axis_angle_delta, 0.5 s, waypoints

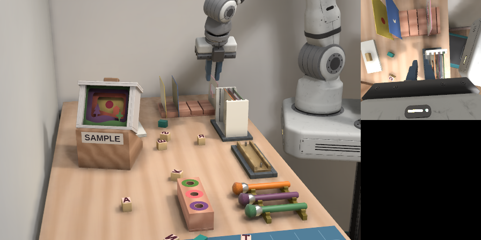R 387 157 964, 11 -32 -94, -95 -30 -1, 16. Camera 248 1658 1364, 15 -93 -34, -99 -15 -1

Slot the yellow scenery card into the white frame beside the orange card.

position: 16.7 -10.6 -2.5; rotation: -0.88 -0.40 0.26 0.2; gripper: 2.6
